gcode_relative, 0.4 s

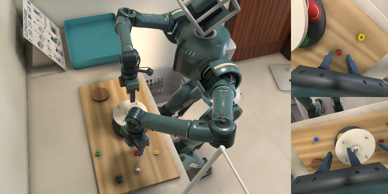R 406 96 144, 1 1 -100, -2 100 1, 47. L 446 314 55, 0 0 -100, -35 94 0, 43. Base. Camera 602 914 1045, -21 -64 -74, -95 31 0

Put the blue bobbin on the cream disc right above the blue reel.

T1 G91 G1 X-24.9 Y-70.9 Z-33.9
